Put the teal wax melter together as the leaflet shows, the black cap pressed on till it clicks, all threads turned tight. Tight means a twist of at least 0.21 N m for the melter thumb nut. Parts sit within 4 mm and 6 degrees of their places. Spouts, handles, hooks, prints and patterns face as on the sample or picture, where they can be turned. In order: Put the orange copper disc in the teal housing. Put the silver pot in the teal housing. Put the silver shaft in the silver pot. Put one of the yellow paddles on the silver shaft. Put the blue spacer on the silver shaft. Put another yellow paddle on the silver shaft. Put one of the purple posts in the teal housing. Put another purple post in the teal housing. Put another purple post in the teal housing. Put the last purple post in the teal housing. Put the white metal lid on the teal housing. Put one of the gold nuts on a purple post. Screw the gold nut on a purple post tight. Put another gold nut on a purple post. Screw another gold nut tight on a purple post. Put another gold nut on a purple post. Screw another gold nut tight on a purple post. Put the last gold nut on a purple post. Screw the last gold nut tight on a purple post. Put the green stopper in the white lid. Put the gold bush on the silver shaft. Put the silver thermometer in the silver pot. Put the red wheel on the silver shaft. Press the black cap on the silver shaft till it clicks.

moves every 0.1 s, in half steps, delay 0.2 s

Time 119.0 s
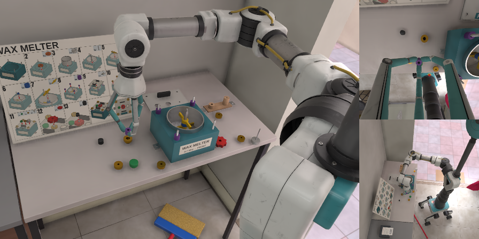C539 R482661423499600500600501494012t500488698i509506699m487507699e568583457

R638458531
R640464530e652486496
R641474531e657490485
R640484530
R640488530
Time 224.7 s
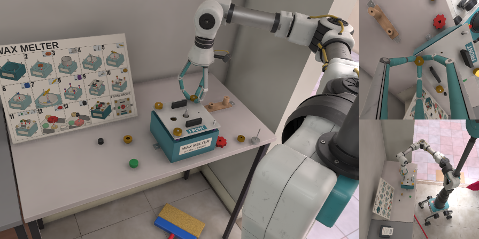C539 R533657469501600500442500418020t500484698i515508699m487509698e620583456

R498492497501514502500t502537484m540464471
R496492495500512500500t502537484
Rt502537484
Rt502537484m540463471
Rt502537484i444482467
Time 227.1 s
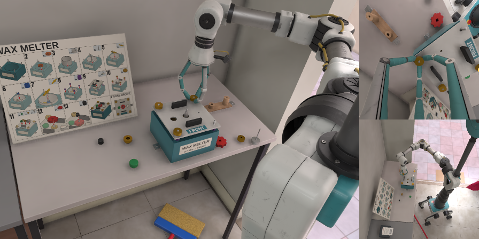C539 R533657470501600499436500423021t500483698i515508699m486509699e621583456

Rt500499500i500501500
Rt500498500i501501500m498501500
Rt500494500i505504500m495502500
Rt500494500
Rt500497501i503502500
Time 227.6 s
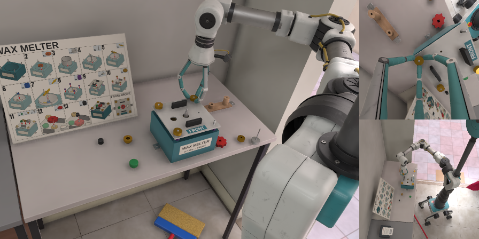C539 R533657469500600501439501420028t500479699i518510700m483511699e621582456

R500496497m498501501
R508478494500494500500
R522456489500486500500t500499500i501500500
R554452479500474500500
R587466467500466500500
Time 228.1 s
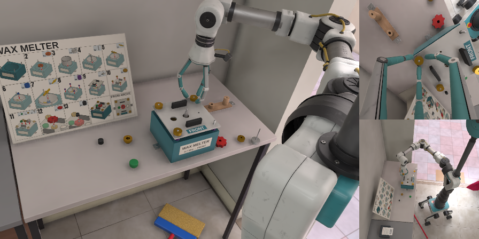C539 R534655469500600500441501420038t500475700i522513700m478513700e621582456

R611492459500458500500
R619514456500456500500
R617534457499454498500
R614546457499454498500
R610556458499454498500
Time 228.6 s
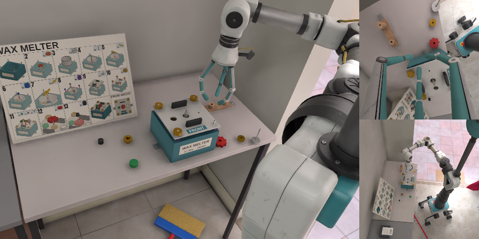C539 R553652463500600501464501407039t500474700i522513700m478513700e638581449

R607564460500454500500
R595578464500454500500
R581588469500456500500e563500440
R555586477500464500500
R534576485500474500500
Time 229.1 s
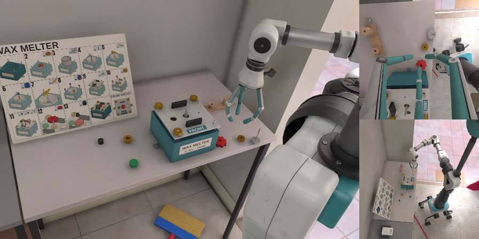C539 R575666455500600501496501400039t500474700i522513700m478513700e659581434

R516552491
hold
R502508496500498500500
hold
hold
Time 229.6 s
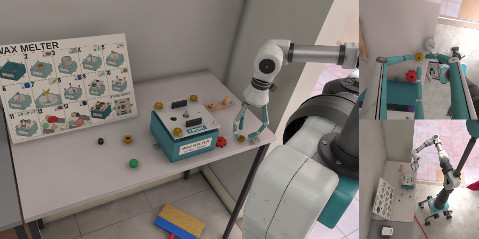C539 R581678453500600501511501401039t500474700i523513700m478513700e663581429

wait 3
R498498497
hold
hold
R499498498
hold
hold
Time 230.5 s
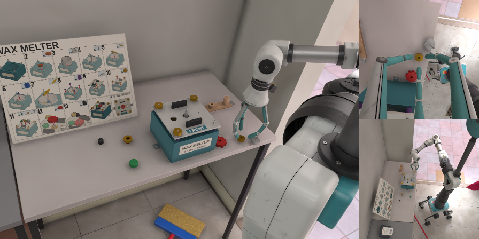C539 R580679453500600500511500401039t500474700i523513700m478513700e663581430

R500512497
R502524499
R502532499
R501530502
R502520499
hold
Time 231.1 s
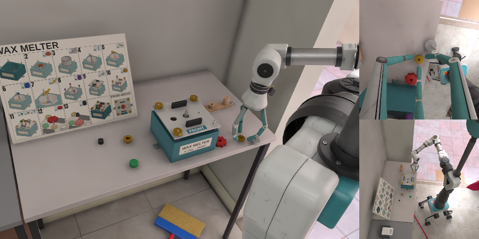C539 R581683453500600500511500401039t500474700i522513700m478513700e662582430

hold
Rt500503500i497498500m503498500
Rt500505500i495497500m505497500
R499498498t500505500m505497500
Rt500505500i495497500m505497500
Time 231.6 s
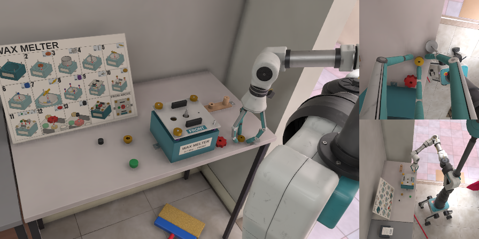C539 R581685453500600500511500401037t500475700i522513700m479512700e662582431

Rt500505500i495497500m505497500
Rt500505500i499500500m501499500
Rt500503499i496498498m504497498
Rt500506497i490494496m510494496
Rt500510496i485491494m516491494
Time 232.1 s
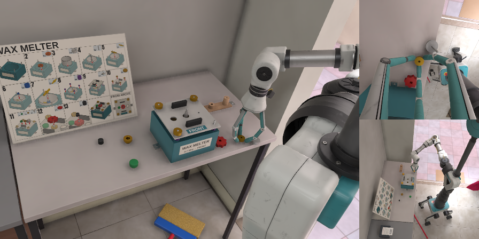C539 R581685454500600500511500401025t500482700i517510700m483510700e662582431

Rt500511496
hold
Rt500510497i486491495
Rm516492494
hold
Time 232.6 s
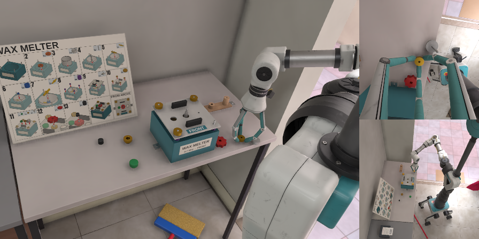C539 R581685454500600500511500401022t500483699i516509699m485509700e662582431

hold
R500466497
R499434496500498500500
R494406495500492500500
R486398491500482500500
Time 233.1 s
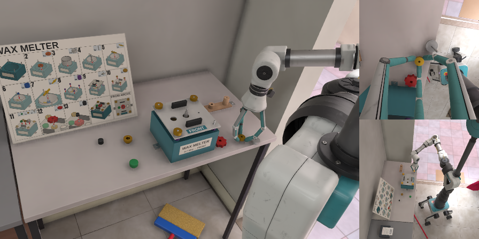C539 R581683454500600500511500401022t500483699i516509699m485509699e662582431

R472408486500470500500
R458424479500460500500
R447440474500452500500
R440450472500450500500
R436456470500448500500
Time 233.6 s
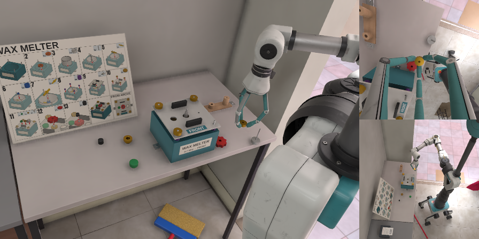C539 R576665451499600500528501404022t500483699i516509699m485509699e662581430

R436458470500448500500
R437458467500448500500
R435458468500450500500
R435458468500450500500
R436462470500452500500
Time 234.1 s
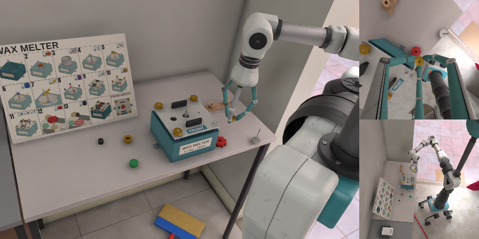C539 R564657446499600500558500419022t500483699i516509699m485509699e653582439

R440478472500458500500e445496537
R450494475500468500500
R464502481
hold
hold
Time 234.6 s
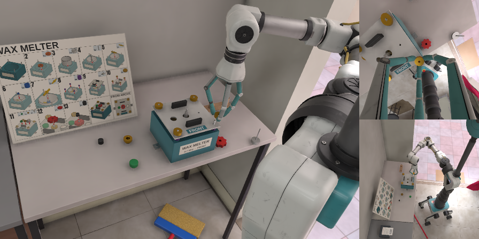C539 R551651440500600500582500443022t500483699i516509699m485509699e640582448

Ri485492495
hold
hold
R500500497
R502502496
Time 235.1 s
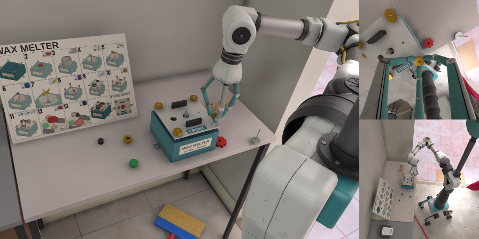C539 R549652440499600500583500444022t500483699i516509699m485509699e637582449

R502506496
R502508496
R499510496
R499512496
R499512496
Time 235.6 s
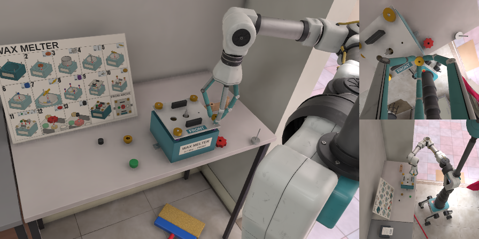C539 R549653440499600500583500444022t500483699i516509699m485509699e638582449

R500512497
R500510497
hold
hold
hold
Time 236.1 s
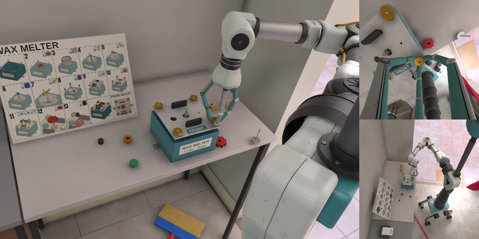C539 R549656439499600500583500444022t500483699i516509699m485509699e638582449

Rt500507498i489494496m512494496
Rt500502500i496498499m504498499
R500498497t500499500i501500500m499500500
Rt500499500i501501500m499501500
Rt500499500i502501500m499501500
Rt500498500i502501500m499501500
Rt500495500i504502500m495503500
Rt500495500
hold
Ri501501500
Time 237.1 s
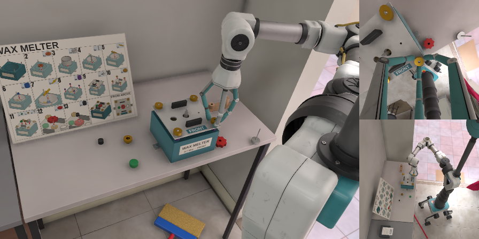C539 R549656439499600500583500444031t500478699i519511699m481511700e638582449

hold
R503498498i501500500
R509498496
R518498494
R525500494
R539500499
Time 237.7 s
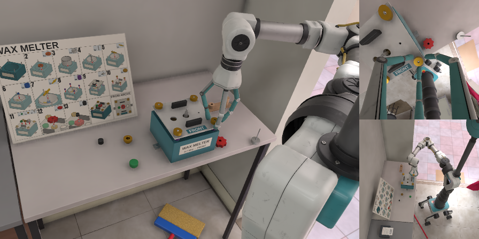C539 R550657439499600500583500444038t500475699i522512699m478513700e638582449

R549500499t500501500
R551498488
R542498470t500506499
R516498454
R490498448t500503500
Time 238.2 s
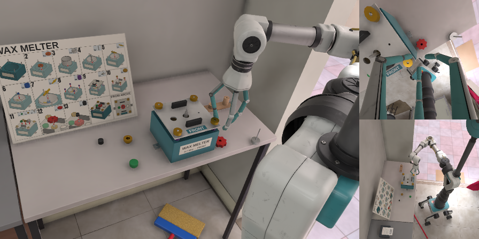C539 R558657439499600500583501444039t500473700i522512699m478513700e646582444

R464498457
R449496470t500499501
R448498496t500496501
R458498520t500494501
R484498539t500494501
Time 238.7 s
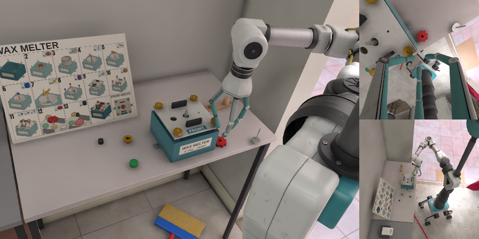C539 R555657431499600500583500444034t500480699i522512699m478513700e643582446

R509498550t500493501
R536498546
R555500529
R556500499t500505499
R544498473t500507499
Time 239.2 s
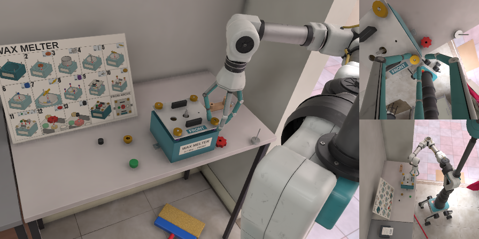C539 R553657439499600500583500445043t500468701i522512699m478513700e641583447

R517498456t500506499
R490496448t500504499
R463498455t500502499
R446496470
R448498496
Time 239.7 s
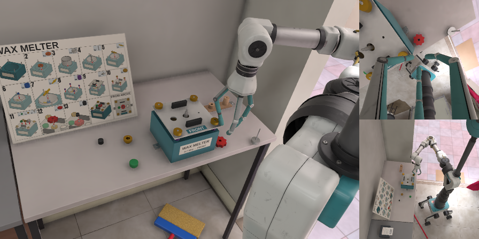C539 R559657434499600500583501444036t500477699i522512699m478513700e648582443

R458498520t500495502e470496519
R484498539t500495501
R508498549t500494502
R536500546t500495501
R555500529
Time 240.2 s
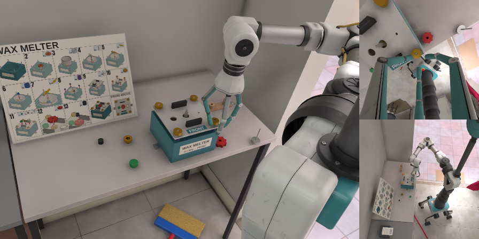C539 R551657434499600500583500445038t500474699i522512699m478513700e639583448

R557500501t500505499
R546498474t500507499
R517498456t500507499
R490496448t500504499
R464498454
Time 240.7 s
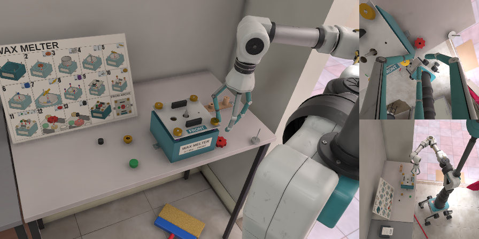C539 R560657437499600500583501444039t500474700i522512699m478513700e648582443

R448496469t500498500
R448498496t500496501
R457498519t500493502
R482498540t500493502
R508500549t500493502
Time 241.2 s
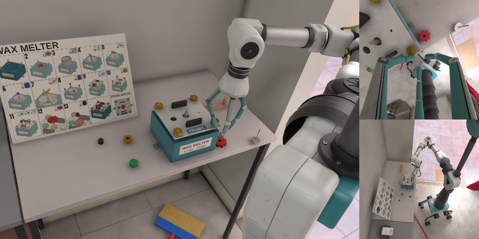C539 R553657431500600500583500444035t500480698i522512699m478513700e641583447

R536500546t500495501
R555500529
R556498502t500504499
R544498476t500507498
R517498456t500507498
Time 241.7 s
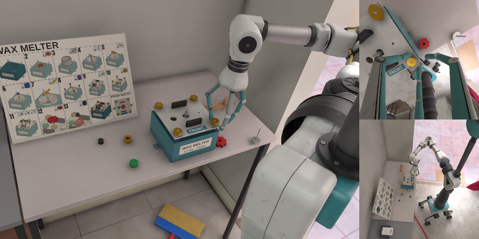C539 R556657439499600500583501444043t500467701i522512699m478513700e644582445

R490498448t500505499
R463498453
R447496467
R448498496
R456498522t500495501
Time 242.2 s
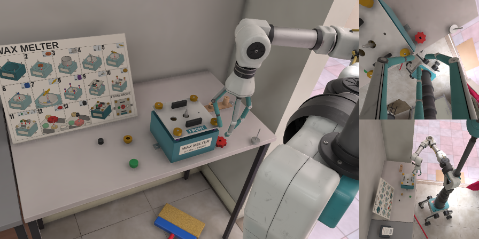C539 R557657432499600500583501444035t500480698i522512699m478513700e646582444

R470498541t500495501
R480498551t500494501
R490498544t500495501
hold
Rt500501500
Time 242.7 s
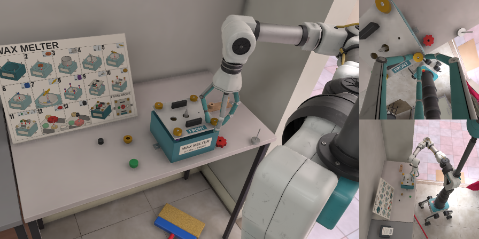C539 R550657437500600500583500444039t500473699i522512699m478513700e638583449

Rt500502500
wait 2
R513498493
R527498493
R545498497
R554496500
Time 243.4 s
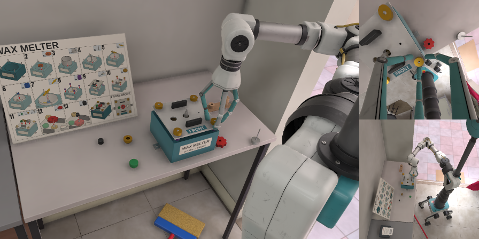C539 R549657440499600500583500444038t500475700i522512699m478513700e638583449

R552498487
R542498470t500505499
R516498454t500505499
R490498448
R464498454
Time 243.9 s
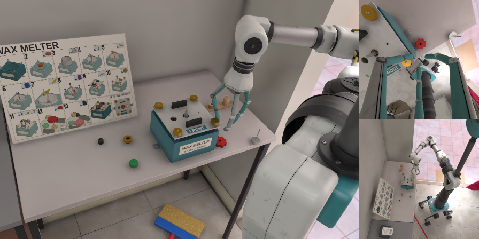C539 R558657439499600500583501444039t500473700i522512699m478513700e648582443

R448498469
R449498497t500497500e452498530
R458498520t500495501
R484498539t500495501
R508498549t500493502
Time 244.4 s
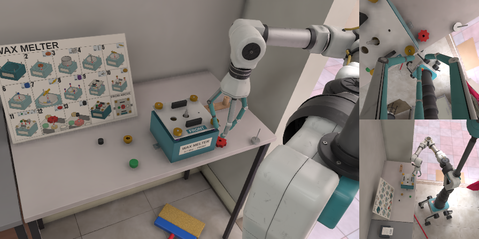C539 R554657431500600500583500444035t500479699i522512699m478513700e641583447

R536500546
R554500530
R556500502
R546498474t500507498
R519498454t500507498
